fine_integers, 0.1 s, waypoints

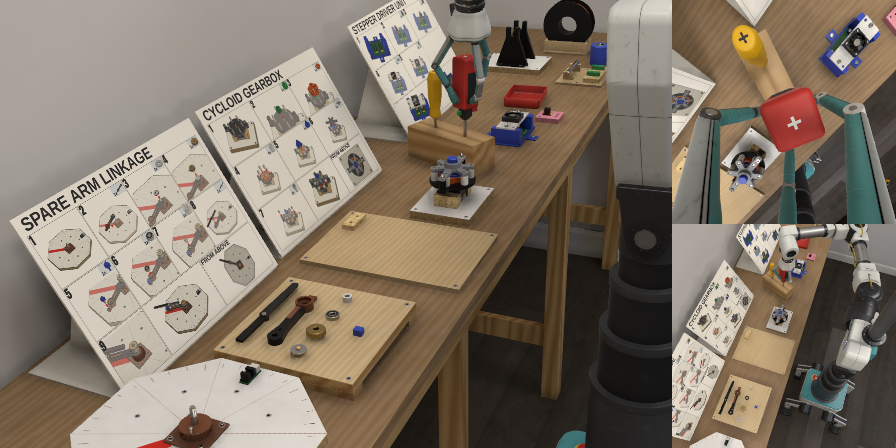R 453 -371 144, 7 -13 -99, -98 -21 -4, 35, tips 0 -24 196, 36 8 200, 2 11 193. Camera -207 1317 770, 46 -77 -44, -87 -48 -6
45345,-37089,14377,23947,-19326,2134,3493,0,-2379,19616,3577,817,19954,176,1097,19319

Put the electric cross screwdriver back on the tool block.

45374,-36947,13993,23984,-19336,2189,1993,0,697,18515,-2066,-1583,17555,2682,-1345,17471
